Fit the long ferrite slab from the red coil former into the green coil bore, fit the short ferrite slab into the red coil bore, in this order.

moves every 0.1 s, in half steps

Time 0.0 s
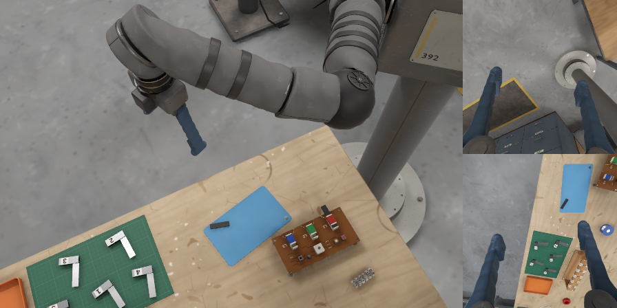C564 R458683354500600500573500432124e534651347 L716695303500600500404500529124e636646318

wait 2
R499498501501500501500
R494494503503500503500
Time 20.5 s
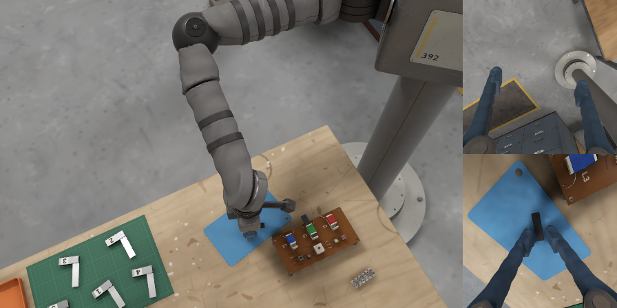C564 R491765328500600500513500401021e467673403 L716695303500600500404500529124e636646318

R499506501500500500490
R499506501500500500490
R500506500500500500490
hold
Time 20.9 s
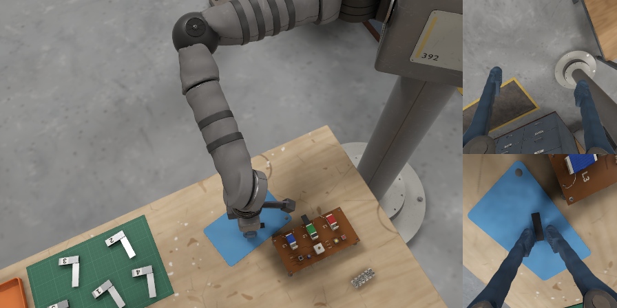C564 R491765328500600500513500401021e467673403 L716695303500600500404500529124e636646318

hold
R500506500500500500488
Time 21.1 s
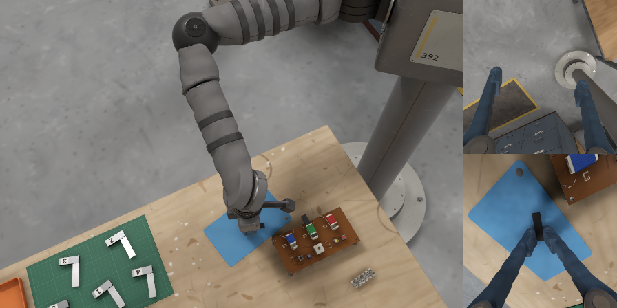C564 R491766328500600500513500401012e467673403 L716695303500600500404500529124e636646318

hold
hold
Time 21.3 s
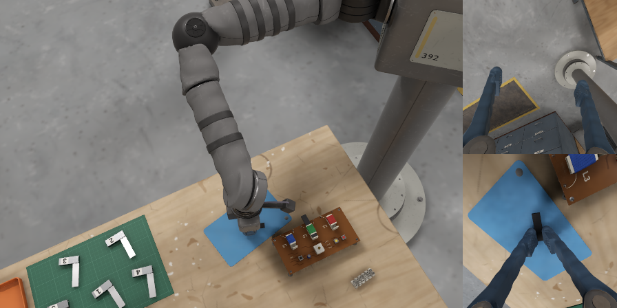C564 R491766328500600500513500401009e467673403 L716695303500600500404500529124e636646318

R500504500
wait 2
R500492500
R503480503500502500500
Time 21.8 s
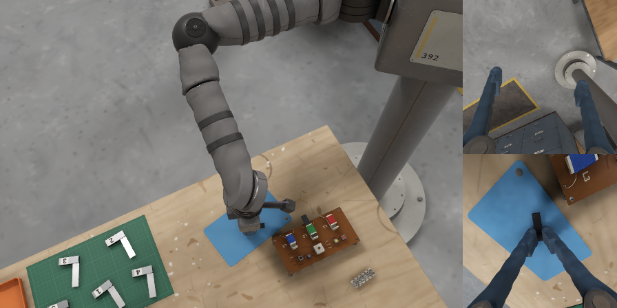C564 R491766328500600500513500401009e467673403 L716695303500600500404500529124e636646318

R509474511500508500500
R518478519500518500500
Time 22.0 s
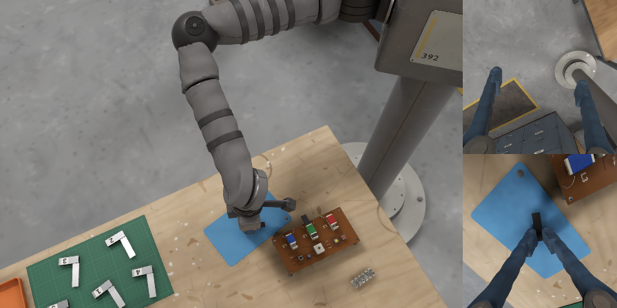C564 R492764329500600500511500401009e467672404 L716695303500600500404500529124e636646318

R528486529500530500500
R539492534500540500500
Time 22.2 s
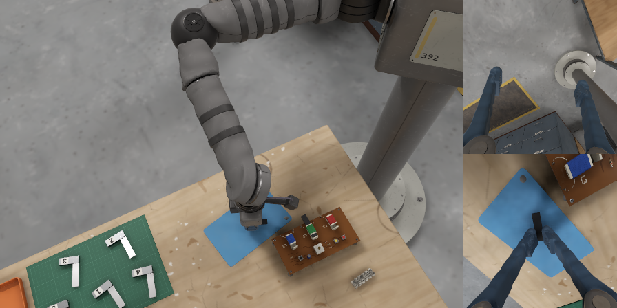C564 R493762330500600500507500400009e467672406 L716695303500600500404500529124e636646318

R548492534500546500500
R553492528500548500500
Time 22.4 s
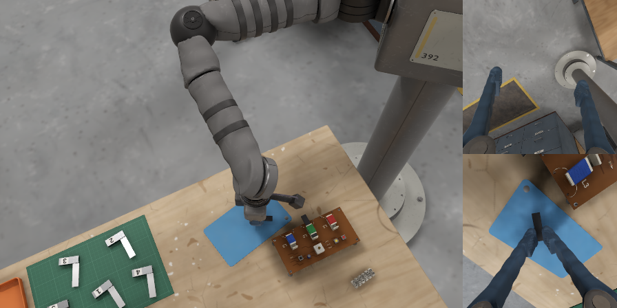C564 R497762334500600499491499400009e466672407 L716695303500600500404500529124e636646318

R557490524500548500500
R559490522501550499500
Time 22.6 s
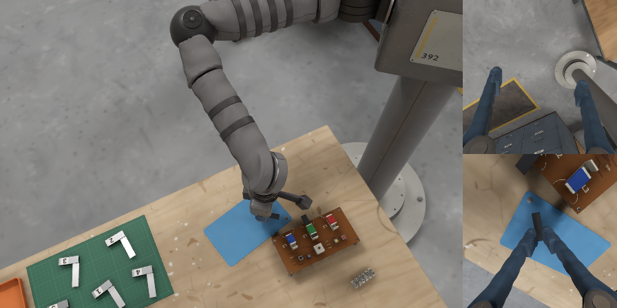C564 R502761336499600499478499403009e466673407 L716695303500600500404500529124e636646318

R559490522501550499500
R560490521501550499500
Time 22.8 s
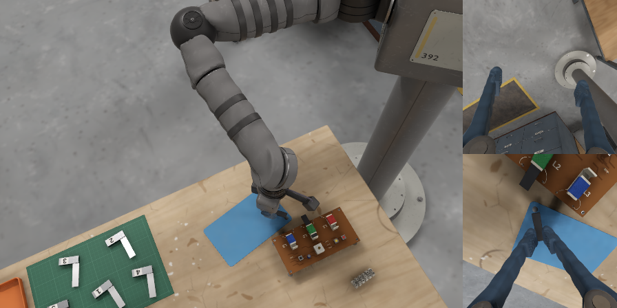C564 R507760337499600500464499407009e466673407 L716695303500600500404500529124e636646318

R560492521500550500500
R560490521500550500500
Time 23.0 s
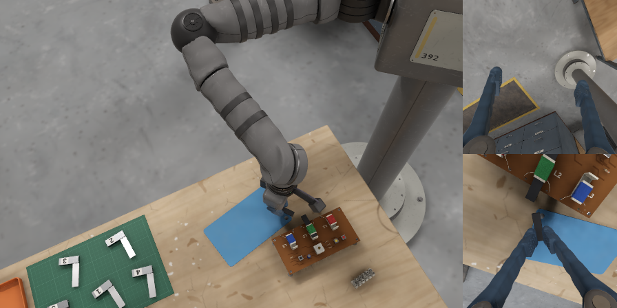C564 R511759339500600500454500411009e466673406 L716695303500600500404500529124e636646318

R557490521500550500500
R557490521501548499500
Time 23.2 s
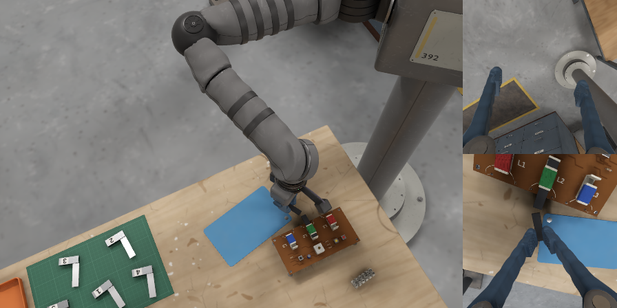C564 R517758341499600500439499421009e467674405 L716695303500600500404500529124e636646318

R559492519499548499500
R560492521500548500500e508502477
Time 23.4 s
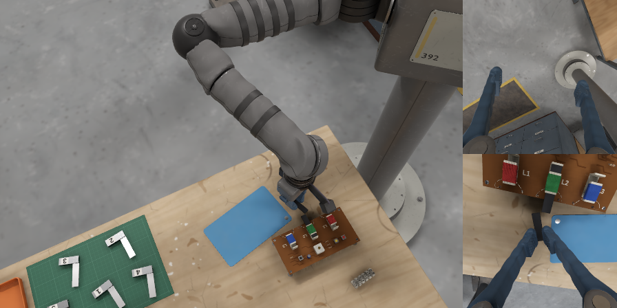C564 R520758342499600500431500427009e467675403 L716695303500600500404500529124e636646318

R559490522500550500500e509502476
R557490518501548499500e510502471
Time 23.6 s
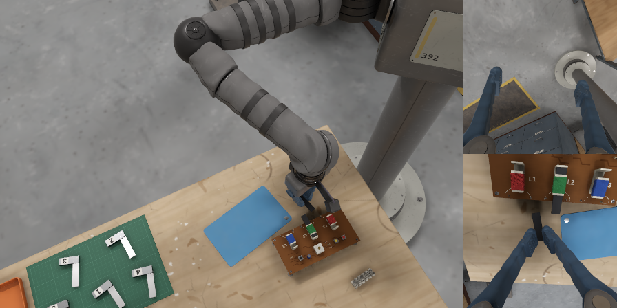C564 R526757344499600500420499441009e468675401 L716695303500600500404500529124e636646318

R551492507501540499500
R545494493501530499500
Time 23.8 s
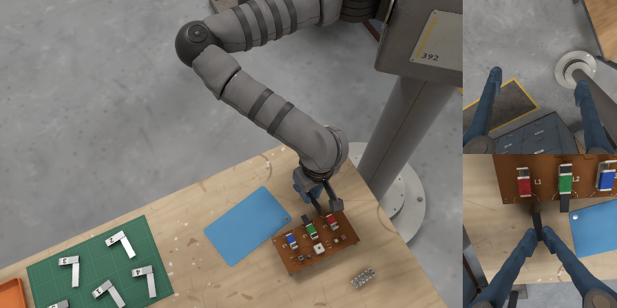C564 R531756345499600500413500452009e469675399 L716695303500600500404500529124e636646318

R533498482
R521500478500508500500
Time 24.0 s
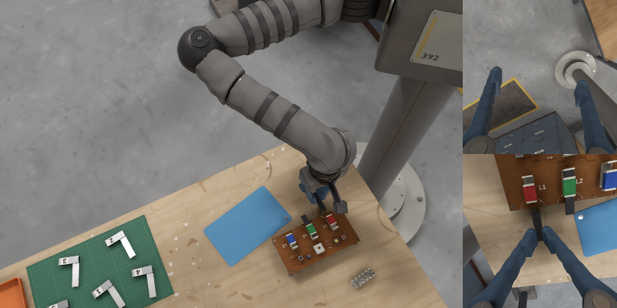C564 R534756344500600501410500457009e470675395 L716695303500600500404500529124e636646318

R509500484
hold
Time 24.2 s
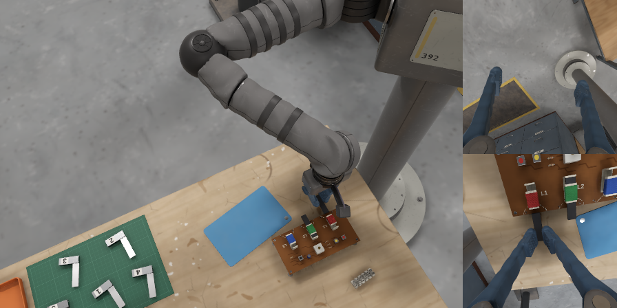C564 R535756343500600501409500458009e471676393 L716695303500600500404500529124e636646318

hold
hold
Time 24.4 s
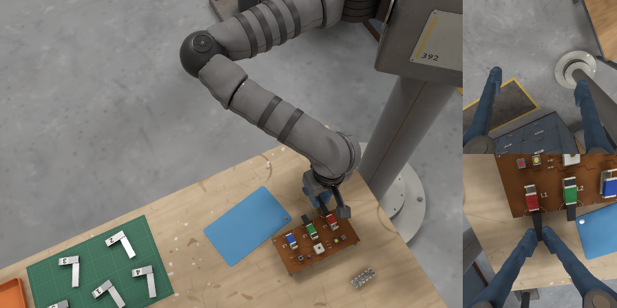C564 R535756342500600500409500458009e471676393 L716695303500600500404500529124e636646318

hold
R503500497
R504500496
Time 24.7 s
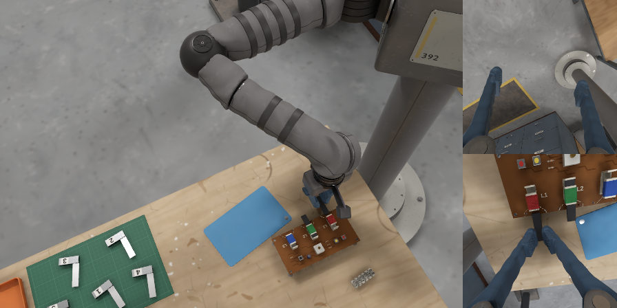C564 R535756342500600500409500458009e471676393 L716695303500600500404500529124e636646318

R505498494
R504498493
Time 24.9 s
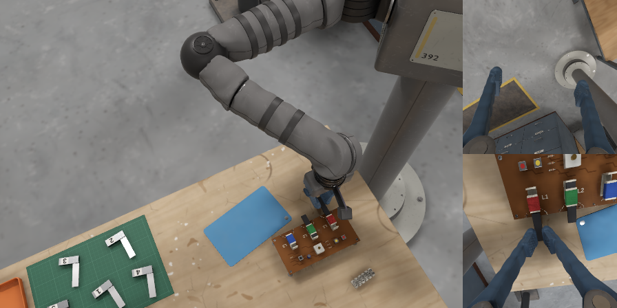C564 R536756341500600500409500458009e472676392 L716695303500600500404500529124e636646318

R504500493
R504500493
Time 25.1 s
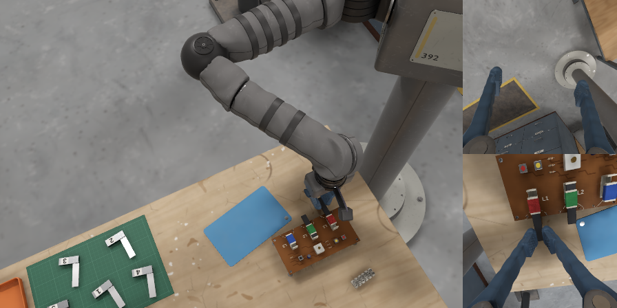C564 R536756341500600500409500458009e472676392 L716695303500600500404500529124e636646318

R504500493
R504500490
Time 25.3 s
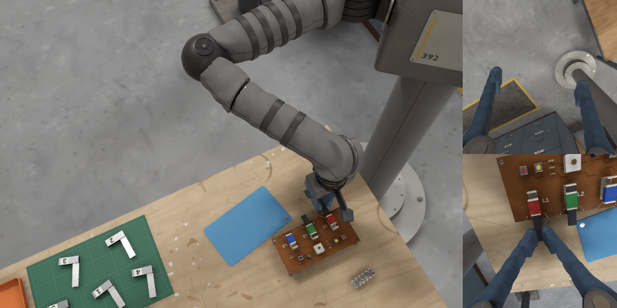C564 R536756340500600500409500458009e472676391 L716695303500600500404500529124e636646318

R504500490
R505500489
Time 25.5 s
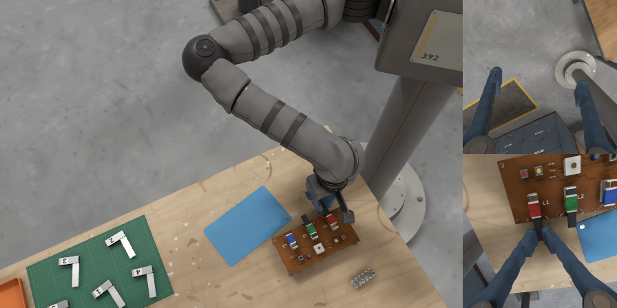C564 R537756339500600500409500458009e473676391 L716695303500600500404500529124e636646318

R504500490
R505500491
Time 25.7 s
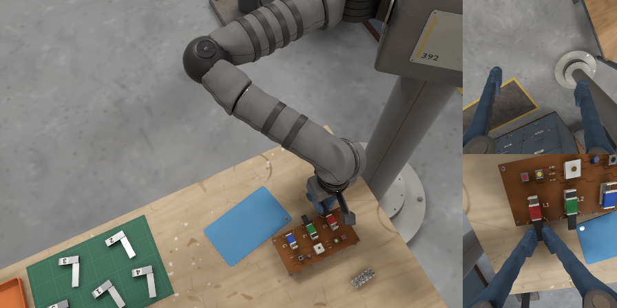C564 R537756338500600500409500458009e473676390 L716695303500600500404500529124e636646318

hold
R503500497
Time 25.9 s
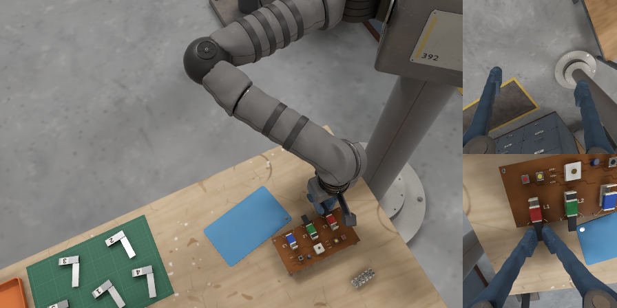C564 R538756338500600500409500458009e474676389 L716695303500600500404500529124e636646318

hold
hold
R500500500500500500510
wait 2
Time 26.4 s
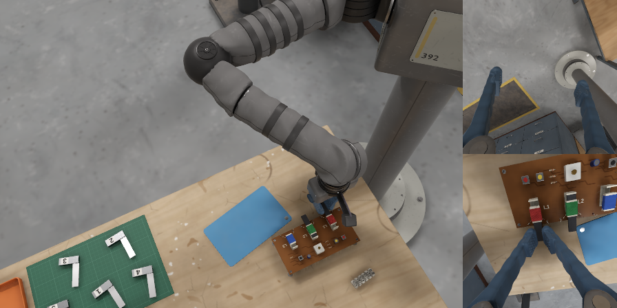C564 R538756338500600500409500458009e474676389 L716695303500600500404500529124e636646318

hold
hold
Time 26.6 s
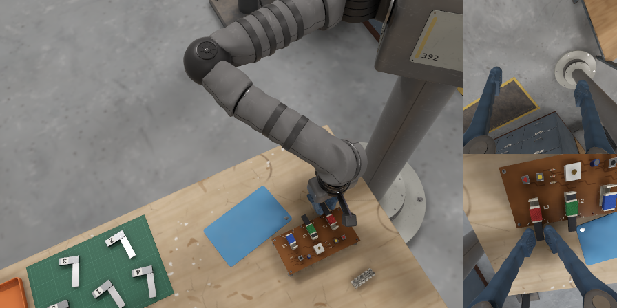C564 R538756338500600500409500458019e474676389 L716695303500600500404500529124e636646318

hold
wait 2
R492504514
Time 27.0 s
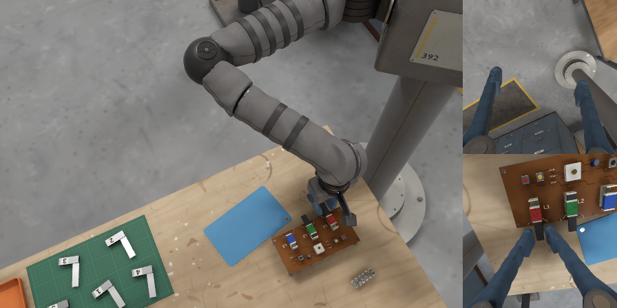C564 R538756338500600500409500458019e474676389 L716695303500600500404500529124e636646318

R487506529
R482510540
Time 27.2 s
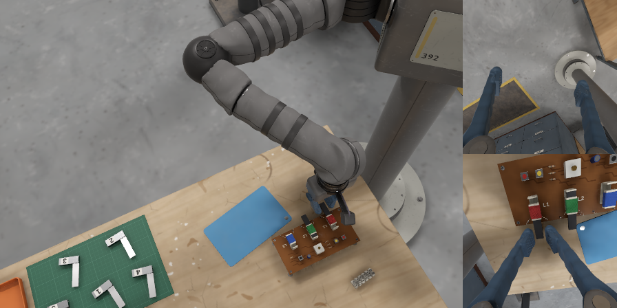C564 R537756339499600500409500458019e473676391 L716695303500600500404500529124e636646318

R482510540
R487508529
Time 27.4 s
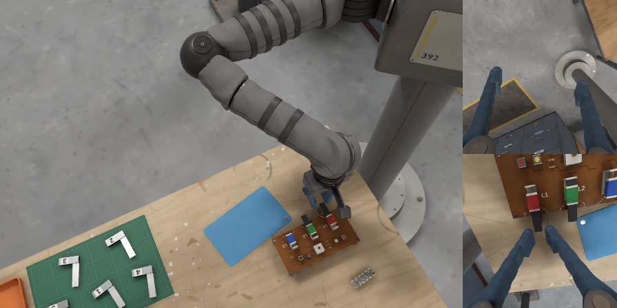C564 R535757342500600500409500458019e471676394 L716695303500600500404500529124e636646318

hold
R497502506500500500500
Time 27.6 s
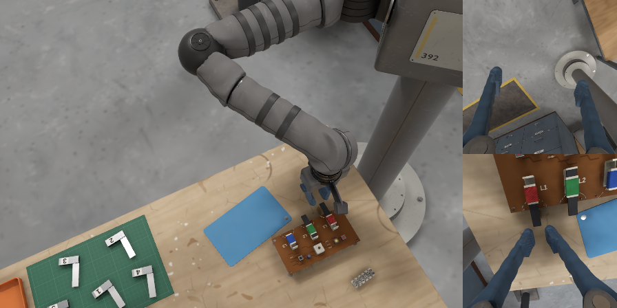C564 R534757345500600500409500458019e470677396 L716695303500600500404500529124e636646318

R499500501500500500481
hold
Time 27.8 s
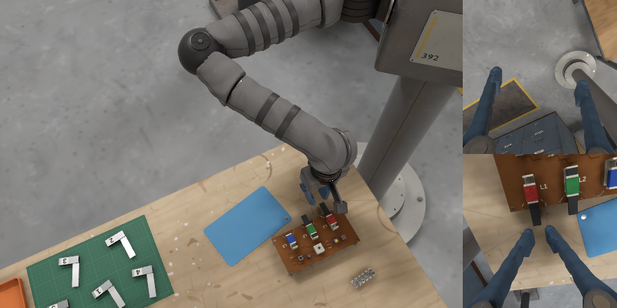C564 R534757345500600500409500458019e470677396 L716695303500600500404500529124e636646318

hold
hold
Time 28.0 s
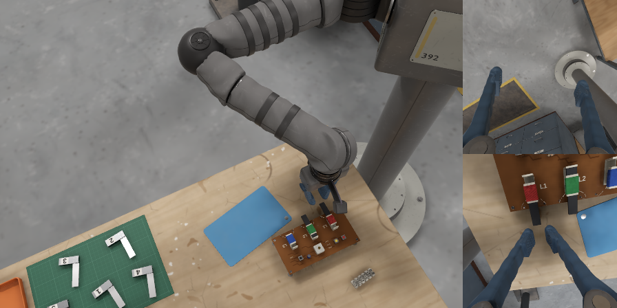C564 R534757345500600500409500458014e470677396 L716695303500600500404500529124e636646318

hold
hold
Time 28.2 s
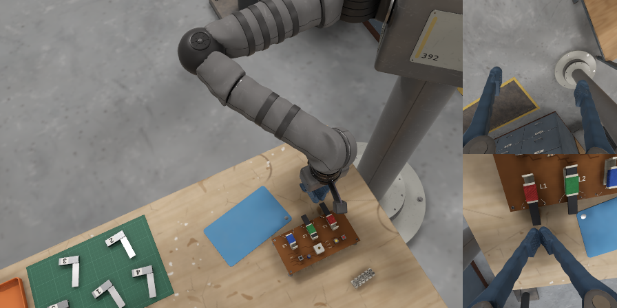C564 R534757345500600500409500458000e470677396 L716695303500600500404500529124e636646318

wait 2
R501500499
R503500494
R504500490
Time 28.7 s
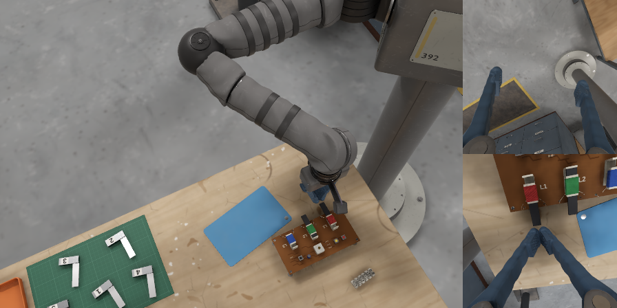C564 R534757345500600500409500458000e470676396 L716695303500600500404500529124e636646318

R505500489
R507500487
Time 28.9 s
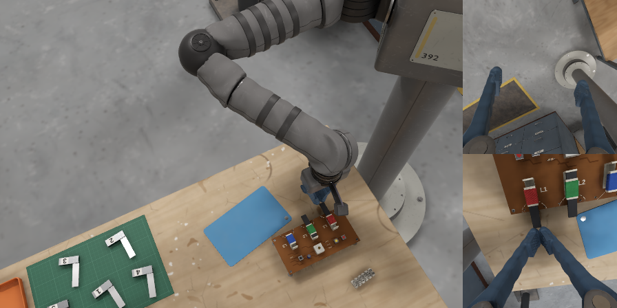C564 R534757344500600500409500458000e471677395 L716695303500600500404500529124e636646318

R507500487
R507500487
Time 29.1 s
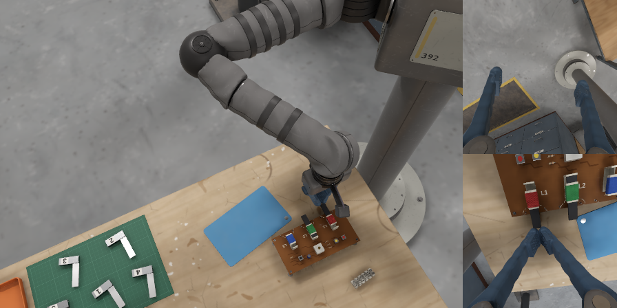C564 R535757343500600500409500458000e471677394 L716695303500600500404500529124e636646318

R507502487
R505502489
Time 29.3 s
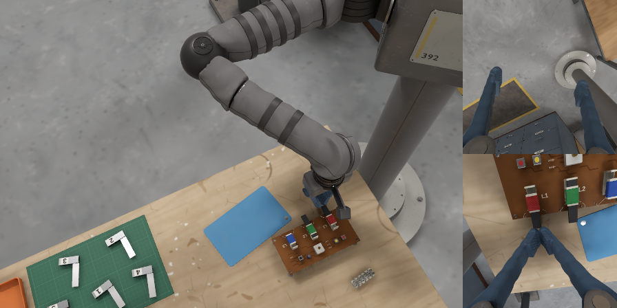C564 R535757342500600500409500458000e472677393 L716695303500600500404500529124e636646318

R507500487
R505500489
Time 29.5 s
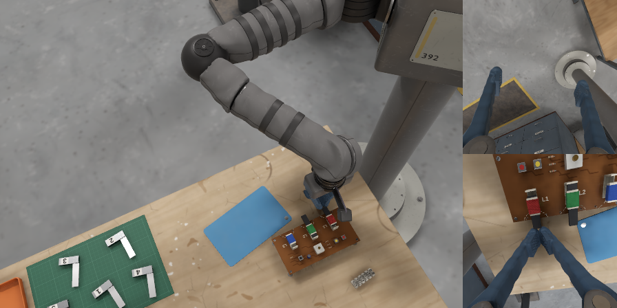C564 R536757341500600500409500458000e472677392 L716695303500600500404500529124e636646318

R505500489
R504500490
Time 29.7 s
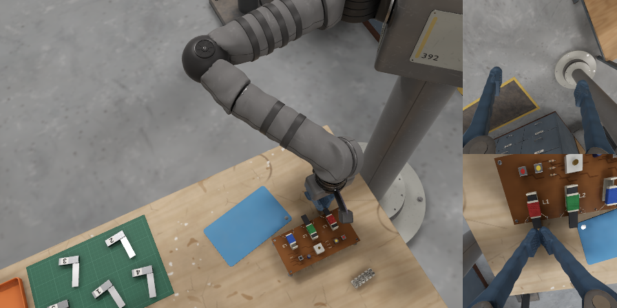C564 R536757340500600500409500458000e473677391 L716695303500600500404500529124e636646318

hold
R500500500
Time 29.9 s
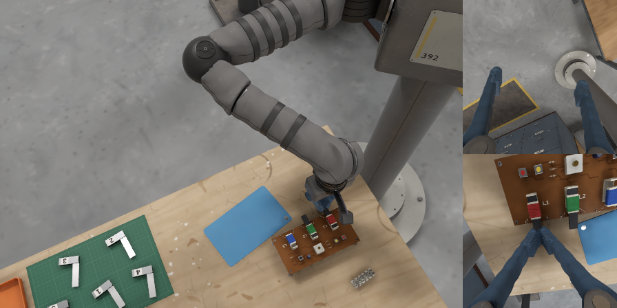C564 R537757340500600500409500458000e473677390 L716695303500600500404500529124e636646318

hold
hold
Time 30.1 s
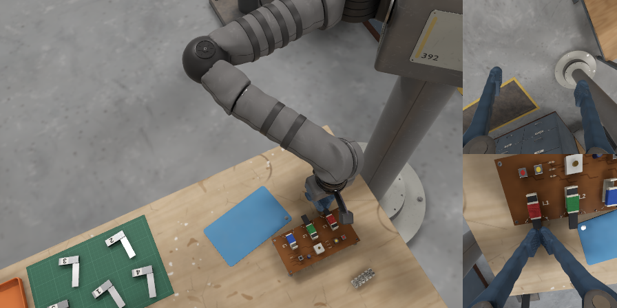C564 R537757340500600500409500458000e473677391 L716695303500600500404500529124e636646318

hold
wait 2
R492492517
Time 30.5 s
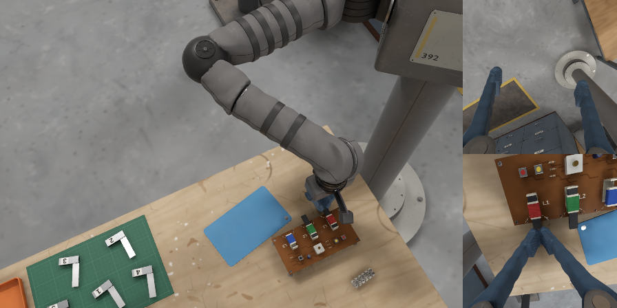C564 R537757340500600500409500458000e473677391 L716695303500600500404500529124e636646318

R484482534500500500539
R475460553
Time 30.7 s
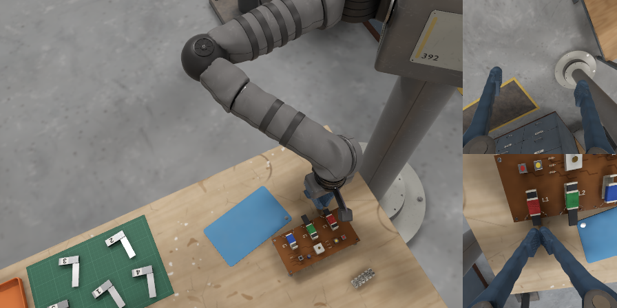C564 R536757341500600500409500458000e472676393 L716695303500600500404500529124e636646318

R472446559
R475442553
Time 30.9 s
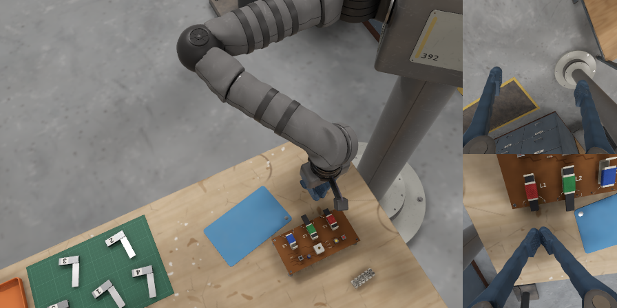C564 R533752346500600500409500458001e469674398 L716695303500600500404500529124e636646318

R480454542
R487472526
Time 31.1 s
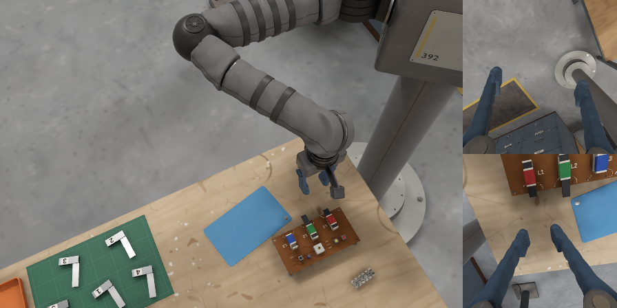C564 R532748350500600499409499458045e467672403 L716695303500600500404500529124e636646318

R493486513
hold
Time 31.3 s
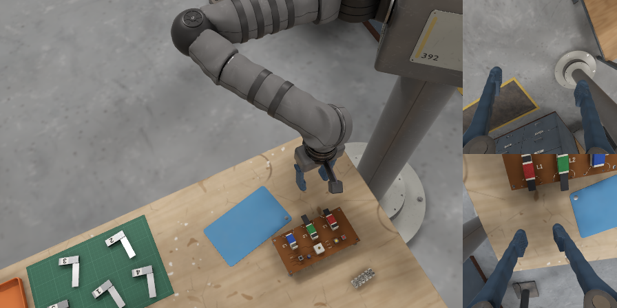C564 R531746352500600500409500458045e467672405 L716695303500600500404500529124e636646318

hold
hold
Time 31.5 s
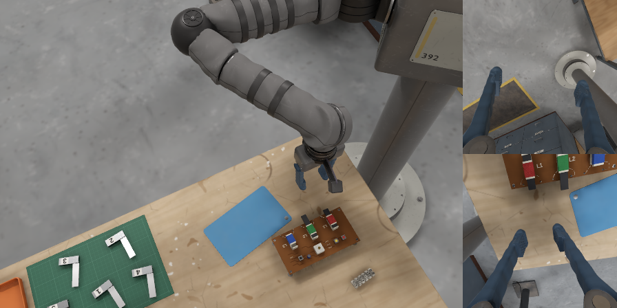C564 R531746352500600500409500458045e467671405 L716695303500600500404500529124e636646318

hold
hold
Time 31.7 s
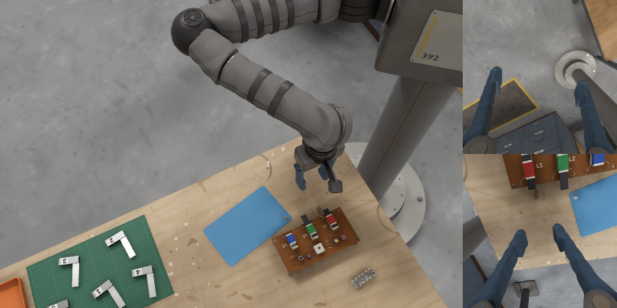C564 R531746352500600500409500458045e467671405 L716695303500600500404500529124e636646318

hold
hold
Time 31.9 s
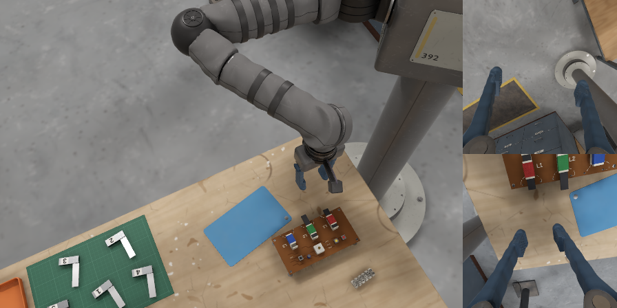C564 R531746352500600500409500458045e467671405 L716695303500600500404500529124e636646318

hold
hold
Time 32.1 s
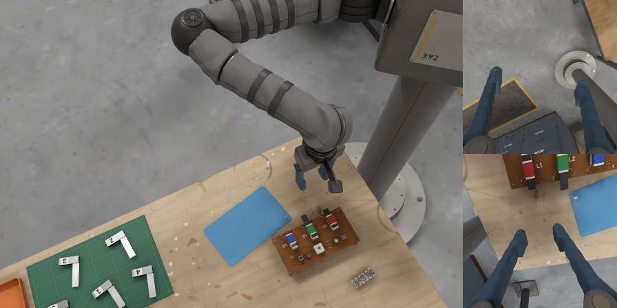C564 R531746352500600500409500458045e467671405 L716695303500600500404500529124e636646318

done
